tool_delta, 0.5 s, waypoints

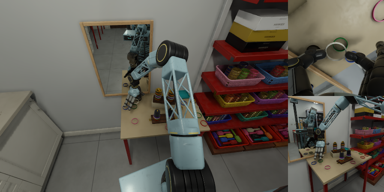R -79 875 809, -1 100 -1, -64 -1 -77, 48, tips 0 -37 160, 30 111 168, 0 34 161, -30 113 167. Base. Camera 955, 0 71 71, 100 0 0

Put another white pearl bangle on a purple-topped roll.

R615499447499501500485t500510496i500494504m500486495r500499500 B500500500
